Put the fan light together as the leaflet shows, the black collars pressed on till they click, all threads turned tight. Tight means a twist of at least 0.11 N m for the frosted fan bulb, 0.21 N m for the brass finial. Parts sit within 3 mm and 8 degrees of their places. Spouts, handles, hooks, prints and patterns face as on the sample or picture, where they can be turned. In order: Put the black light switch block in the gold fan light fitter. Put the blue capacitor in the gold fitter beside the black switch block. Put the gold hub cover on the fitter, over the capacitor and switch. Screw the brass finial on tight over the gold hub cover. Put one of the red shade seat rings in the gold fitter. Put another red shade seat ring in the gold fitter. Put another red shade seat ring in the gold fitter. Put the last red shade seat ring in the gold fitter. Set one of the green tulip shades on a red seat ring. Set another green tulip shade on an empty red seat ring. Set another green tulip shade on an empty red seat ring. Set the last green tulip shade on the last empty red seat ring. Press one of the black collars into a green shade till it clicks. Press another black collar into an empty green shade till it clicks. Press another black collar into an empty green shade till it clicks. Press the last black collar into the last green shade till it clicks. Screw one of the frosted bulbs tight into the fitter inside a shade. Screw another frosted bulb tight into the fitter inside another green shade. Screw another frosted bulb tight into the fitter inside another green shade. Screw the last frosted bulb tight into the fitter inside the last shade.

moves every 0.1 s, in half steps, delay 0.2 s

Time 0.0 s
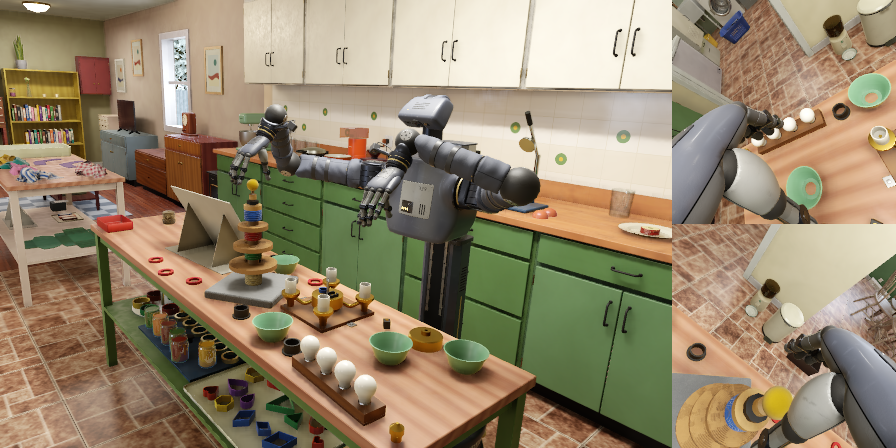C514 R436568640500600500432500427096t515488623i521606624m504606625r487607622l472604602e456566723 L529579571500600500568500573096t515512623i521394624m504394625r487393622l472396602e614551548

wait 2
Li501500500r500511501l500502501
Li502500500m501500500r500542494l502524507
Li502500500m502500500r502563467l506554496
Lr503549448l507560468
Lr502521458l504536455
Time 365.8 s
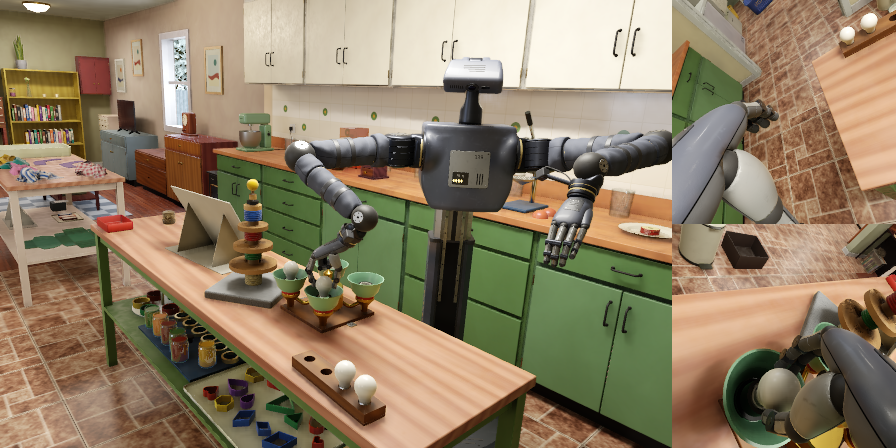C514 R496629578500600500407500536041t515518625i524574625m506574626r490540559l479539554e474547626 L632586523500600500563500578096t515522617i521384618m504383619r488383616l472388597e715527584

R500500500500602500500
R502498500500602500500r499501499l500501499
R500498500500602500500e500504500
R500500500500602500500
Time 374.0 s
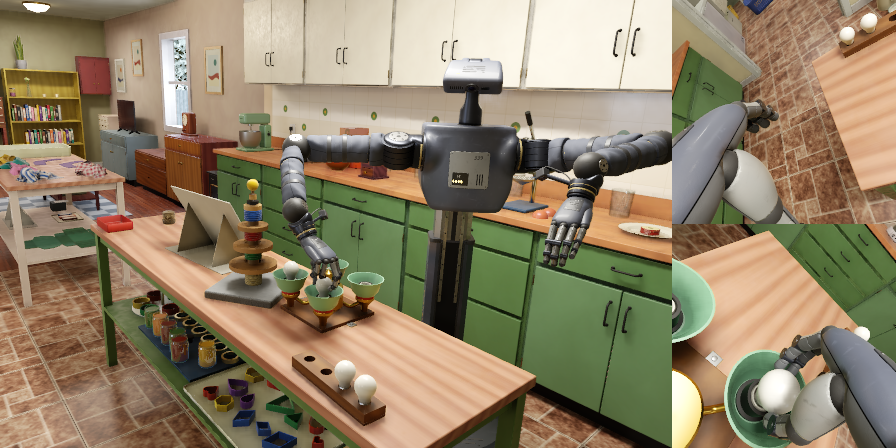C514 R496629578500600500577500436047t512515624i524576625m507577626r490543556l478542551e469545660 L632585523500600500563500578096t515522617i521384618m504383619r488383616l472388597e715527584

Rt502499500r500498506l500499504
Rt502500500r500500503l501499506
Rr500500502
Rr500500502l501499503
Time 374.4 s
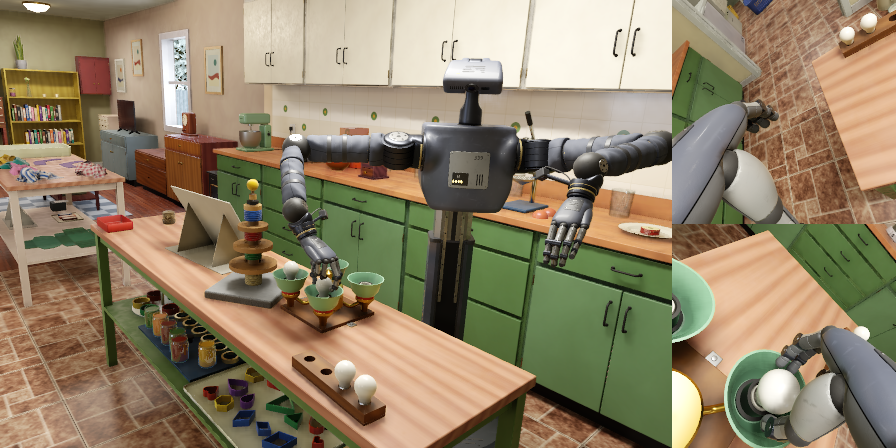C514 R496629578500600500577500436053t514512624i524581625m507581626r490540562l478540555e469545660 L632586523500600500563500578096t515522617i521384618m504383619r488383616l472388597e715528584

Rr500500502
Rr500500502l500500501
Rr500500502
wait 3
R500502500
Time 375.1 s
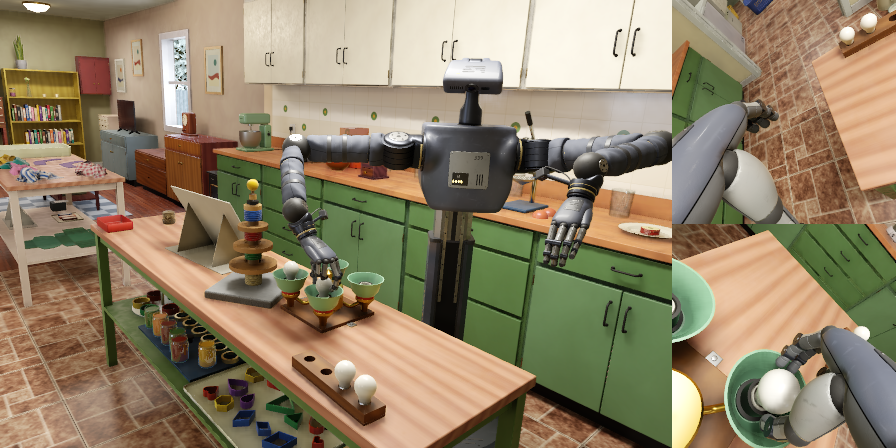C514 R496629578500600500577500436054t515512624i524581625m507581626r490540566l479539559e469545660 L632586523500600500563500578096t515522617i521384618m504383619r488383616l472388597e715528584

hold
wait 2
R500488500
R500476500
R500468500
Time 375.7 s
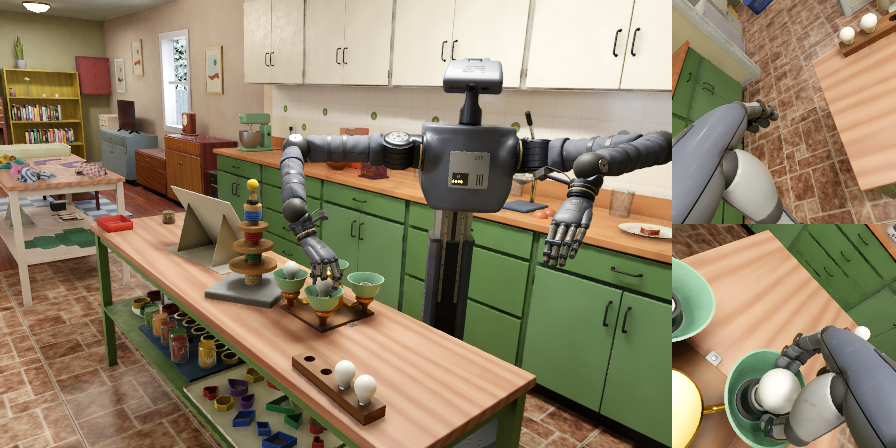C514 R496630578500600500577500436054t515512624i524581625m507581626r490540566l479539559e469545660 L632586523500600500563500578096t515522617i521384618m504383619r488383616l472388597e715528584

R500464500t500498500i499503500m500502500
R492460488500506500500
R483458473500512500500i500502500
R470468451500520500500
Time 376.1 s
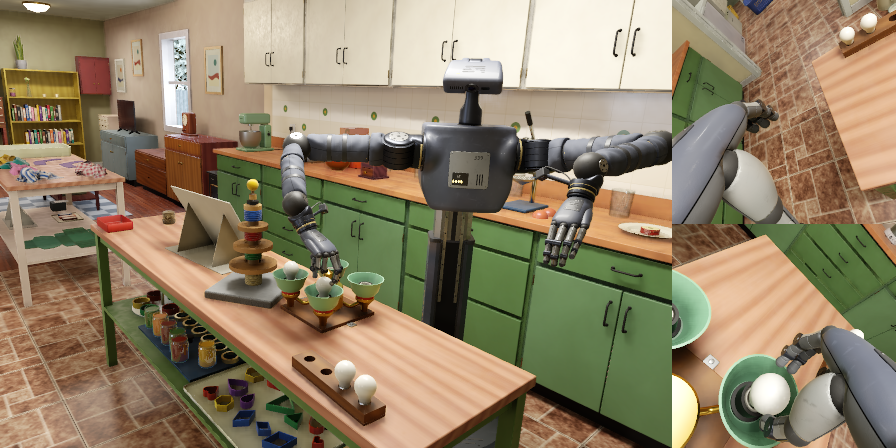C514 R496624578500600500577500436054t515512624i524581625m507582626r490540566l479539559e469544662 L632586523500600500563500578096t515522617i521384618m504383619r488383616l472388597e715528584

R463482437500526500500
R464498441500528500500
R472508455500524500500
R483508471500518500500
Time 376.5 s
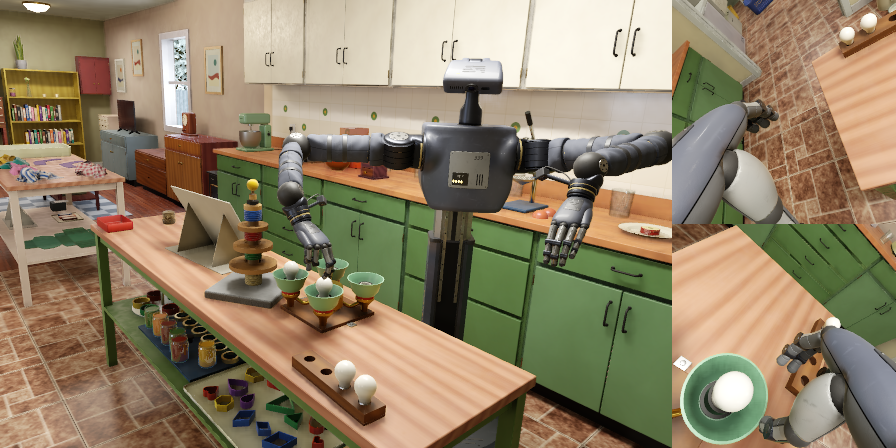C514 R491617569500600500567500426057t515511624i524583625m507583626r490540566l479539559e469544659 L632585523500600500563500578096t515522617i521384618m504383619r488383616l472388597e715528584

R489504482500512500500
hold
R498500498
hold
